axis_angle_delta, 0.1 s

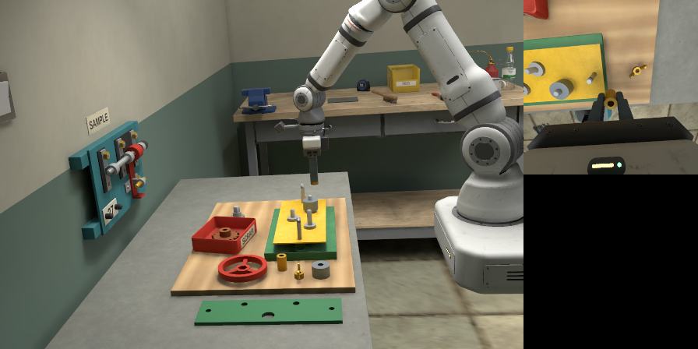R 470 -250 126, 0 0 -100, 3 -100 0, 21. Base. Camera 389 1242 589, 15 -95 -29, -99 -13 -8

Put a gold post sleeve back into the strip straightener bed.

position: 2.2 2.5 2.6; rotation: 0.98 -0.19 -0.06 0.2; gripper: 0.0
base: 0.0 0.0 0.0
